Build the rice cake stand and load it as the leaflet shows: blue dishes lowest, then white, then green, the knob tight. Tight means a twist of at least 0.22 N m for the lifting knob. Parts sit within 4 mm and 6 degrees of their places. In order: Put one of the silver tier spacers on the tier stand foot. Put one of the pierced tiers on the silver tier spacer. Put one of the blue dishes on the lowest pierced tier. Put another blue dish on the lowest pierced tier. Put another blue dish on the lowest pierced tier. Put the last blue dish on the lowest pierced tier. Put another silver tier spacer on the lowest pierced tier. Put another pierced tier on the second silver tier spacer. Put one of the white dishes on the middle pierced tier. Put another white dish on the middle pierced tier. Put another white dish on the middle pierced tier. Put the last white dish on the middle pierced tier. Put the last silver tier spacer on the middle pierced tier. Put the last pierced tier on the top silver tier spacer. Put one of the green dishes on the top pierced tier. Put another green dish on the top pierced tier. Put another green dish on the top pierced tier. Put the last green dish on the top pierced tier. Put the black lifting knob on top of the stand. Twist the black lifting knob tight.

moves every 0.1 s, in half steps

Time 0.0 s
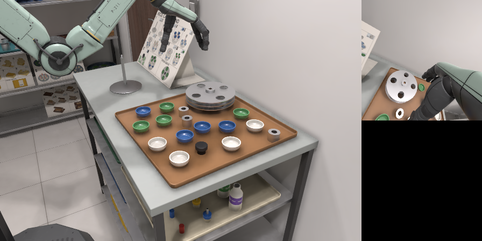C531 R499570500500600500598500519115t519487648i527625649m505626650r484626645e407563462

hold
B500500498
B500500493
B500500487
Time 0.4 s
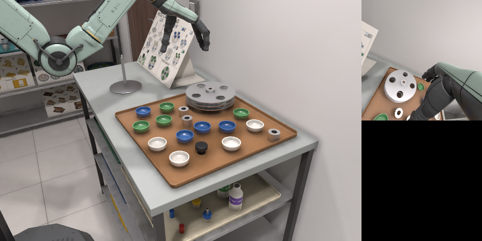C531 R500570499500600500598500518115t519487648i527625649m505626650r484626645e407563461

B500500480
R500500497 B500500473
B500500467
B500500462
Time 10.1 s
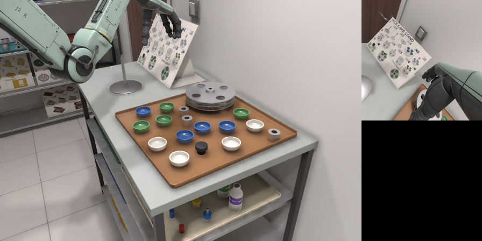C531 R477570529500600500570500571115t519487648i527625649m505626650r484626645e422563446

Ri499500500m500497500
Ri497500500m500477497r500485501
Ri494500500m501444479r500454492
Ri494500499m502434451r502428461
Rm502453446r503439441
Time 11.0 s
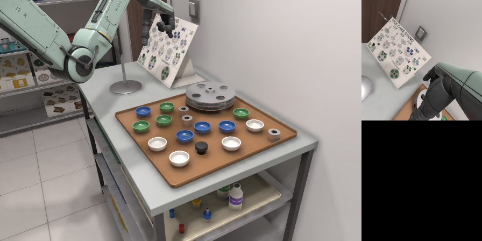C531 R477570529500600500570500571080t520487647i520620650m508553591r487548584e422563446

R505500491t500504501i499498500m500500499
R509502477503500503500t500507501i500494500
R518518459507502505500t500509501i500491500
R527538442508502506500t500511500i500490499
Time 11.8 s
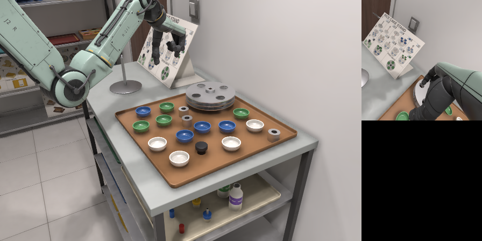C531 R486584509491599511572498569050t520508649i520601650m508553590r487548580e421573426

R533564427514504511500t500504500i500496500
R532566425514504511500t500503500
R533564427514504511500t500502500i500496500m500500499
R531564428513504510500t499500500i500499500m500500499
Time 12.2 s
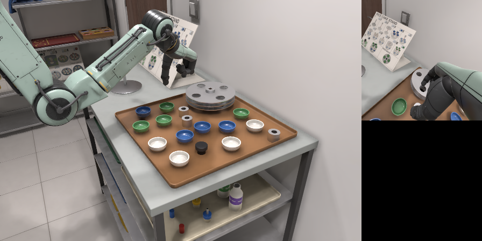C531 R492596495484596521574497567043t520513649i520598650m508553590r487548580e417577413

R531564431513504510500t500501500i500501500m500499500
R530564432510504510500t500501500i500501500m500500501
R526558443509502508500
R520550455507502505500
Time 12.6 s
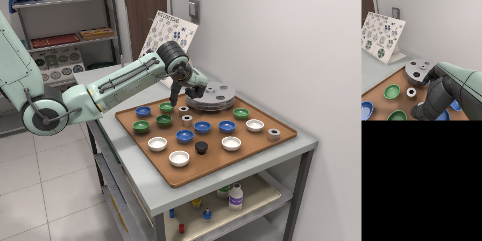C531 R499612480476592532576497565042t520514649i520598650m508552590r487548580e415579406

R513540471504502502500
R506528485501502502500
R502514493
R499504498500500500500
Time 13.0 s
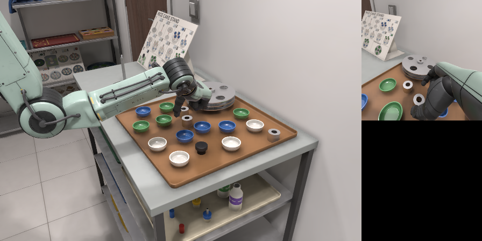C531 R501618475475591534577497564042t520514649i520598650m508553590r487548580e414579404

hold
R500500500
hold
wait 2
R503520500t500502500i500498500
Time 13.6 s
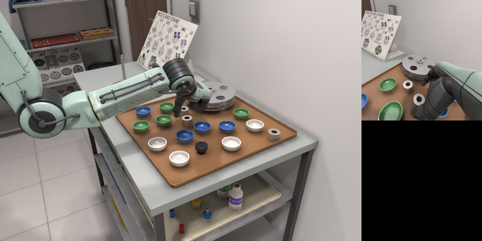C531 R501618475475591534576497564042t520514649i520598650m508553590r487548580e414579404

R503540500t500506500i500494500
R503544500t500509500i500491500
R502536499t500511500i500489500
R500520500t500511500i501489500
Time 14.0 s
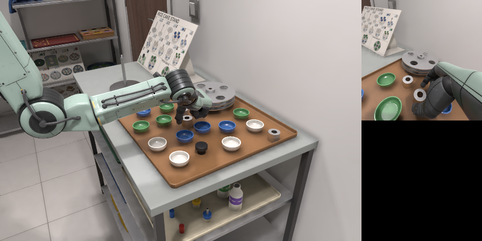C531 R501627475475591534576497564029t520523649i520589650m508553590r487548580e414579404

Rt500510500i500493500
R499500498t500503500i500495500
Rt500503500i500496500
R500500500t500502499i500494499m500500499
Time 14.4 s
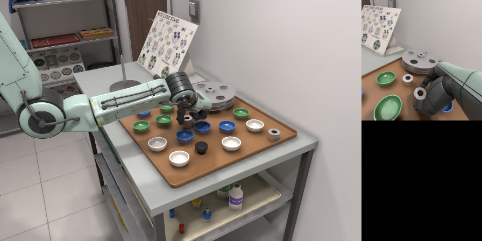C531 R501627475475591534576497564019t520529649i520582650m508553590r487548580e414579404

Rt500508498i501490498m500499496r500501497
Rt501513496i502486496r500500496
Rt501513497i502488497m500500496
Rt501515497i502486497m500500496r500500497
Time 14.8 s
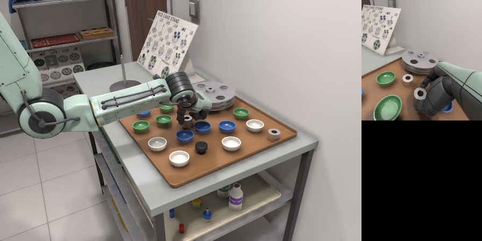C531 R501627475475591534576497564016t520530648i520580650m508552586r487548576e414579404

Ri502487497m500500496r500500497
R500496500m500500496r500500497
R500482500t501513497m500500496r500501497
R498462504t501512497i502487497m500500496r500501497
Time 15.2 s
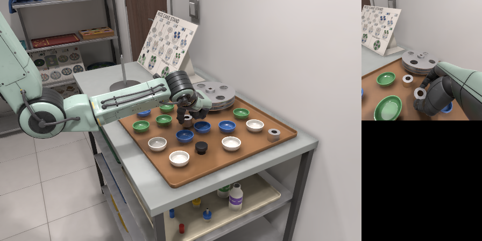C531 R501626475475591534576497564016t520531648i520580650m508552581r487548572e414579404

R488442517i502488497m500500496r500501497
R474430534t501511498r500501497
R458434553i501489497m500501498
R449446567501500502500r500501498
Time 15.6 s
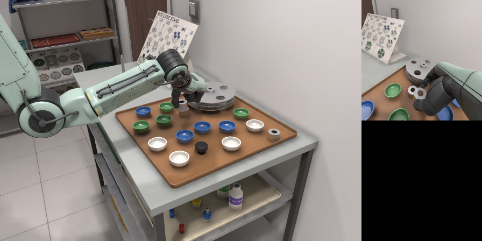C531 R496612482476591534577496564017t520530649i521580650m508552577r487550569e412579406

R444458574
R441466577
R440472578
R439474581t501513497m500501499r500501500
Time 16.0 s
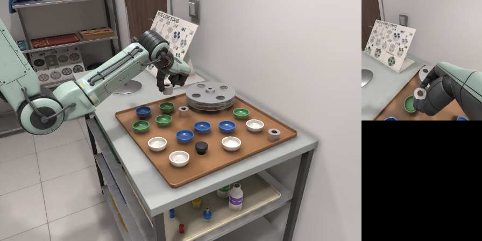C531 R485605497475591534577497564017t520530649i520580650m508553577r487551568e409579409

R439474581
R438474579
R440472578
R440472578i502488497
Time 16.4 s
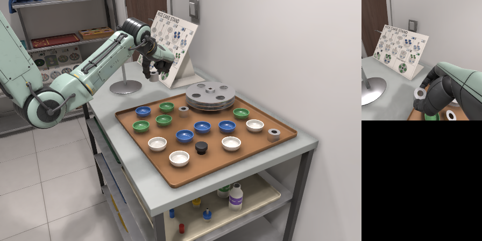C531 R469599517475591534577497564017t520531649i520580650m508554576r486551568e408579415

R440474578
R439474581
R438474579
R440472578
